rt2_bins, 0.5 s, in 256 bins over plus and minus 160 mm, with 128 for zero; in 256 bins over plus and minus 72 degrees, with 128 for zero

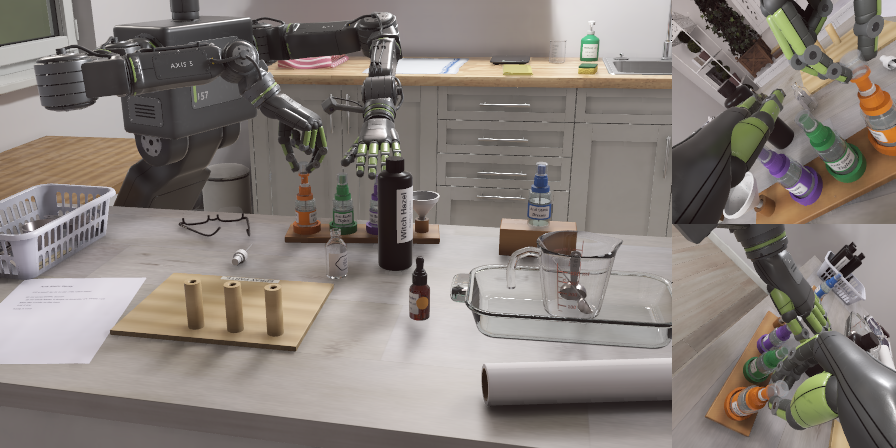R 471 -172 143, 3 1 -100, 88 47 3, 13, tips 15 32 125, 23 60 126, 7 59 126, -11 43 56, -22 42 51. L 568 -95 92, 16 -27 -95, -46 83 -31, 29, tips 56 -104 74, 27 -143 97, 5 -153 102, -17 -145 97, -40 -122 85. Base. Camera 1344 -1300 512, -55 77 -32, 82 57 -3

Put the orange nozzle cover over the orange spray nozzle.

0 128 128 118 128 128 128 254 128 128 128 128 128 128 128 128 128 128 128 128 128 128 128 128 128 128 128 128 128 178 128 128 128 128 128 128 128 128 128 128 128 128 128 128 128 128 128 128
